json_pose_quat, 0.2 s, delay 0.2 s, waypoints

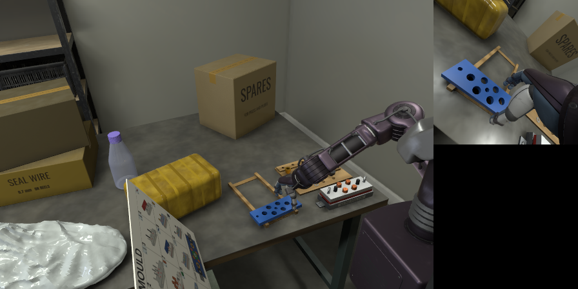R 453 80 56, 0 -1 -100, 97 25 0, 66, tips 12 0 105, 20 79 106, 5 78 105, -8 34 56, -18 32 50. Base. Camera -256 405 741, 84 -14 -52, -20 -98 -7
{"arm": {"position": [0.453, 0.080, 0.056], "rotation": [0.003, 0.611, 0.791, -0.001], "gripper": 0.066, "thumb": [0.012, 0.000, 0.105], "index": [0.020, 0.079, 0.106], "middle": [0.005, 0.078, 0.105], "ring": [-0.008, 0.034, 0.056], "little": [-0.018, 0.032, 0.050]}, "base": [0.000, 0.000, 0.000]}

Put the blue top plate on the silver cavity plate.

{"arm": {"position": [0.453, 0.105, 0.052], "rotation": [0.004, 0.615, 0.788, 0.002], "gripper": 0.069, "thumb": [0.012, -0.001, 0.105], "index": [0.020, 0.080, 0.106], "middle": [0.005, 0.080, 0.105], "ring": [-0.008, 0.034, 0.054], "little": [-0.017, 0.032, 0.050]}, "base": [0.000, 0.000, -0.001]}
